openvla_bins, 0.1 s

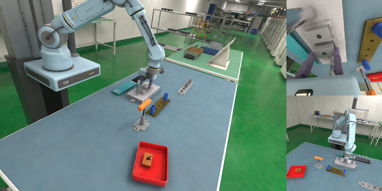R 33 -55 921, -20 86 47, 84 40 -37, 50. Base. Camera 486, 13 -85 -52

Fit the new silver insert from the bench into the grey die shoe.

128 130 129 127 127 128 141 128 128 128
